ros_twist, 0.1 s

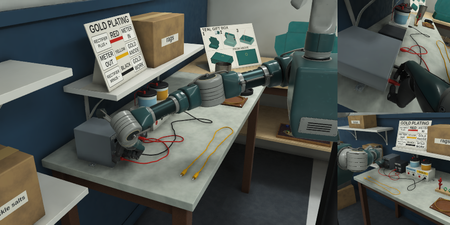R 634 137 20, 41 4 -91, -18 -98 -12, 9, tips 17 30 106, 18 63 108, 6 44 68, -10 40 60, -21 39 54. Base. Camera 202 1002 614, 26 -88 -40, -96 -28 -1

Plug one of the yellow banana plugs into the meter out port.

twist: {linear: {x: -0.008, y: -0.002, z: 0.016}, angular: {x: 0.00, y: 0.00, z: 0.00}}
gripper: {position: 0.008}
thumb: {thumb_x: 0.000, thumb_y: 0.000, thumb_z: 0.000}
index: {index_x: 0.000, index_y: 0.000, index_z: 0.000}
middle: {middle_x: 0.001, middle_y: -0.003, middle_z: 0.017}
ring: {ring_x: 0.000, ring_y: 0.000, ring_z: 0.000}
little: {little_x: 0.000, little_y: 0.000, little_z: 0.000}
cmd_vel: {linear: {x: 0.000, y: 0.000}, angular: {z: 0.00}}
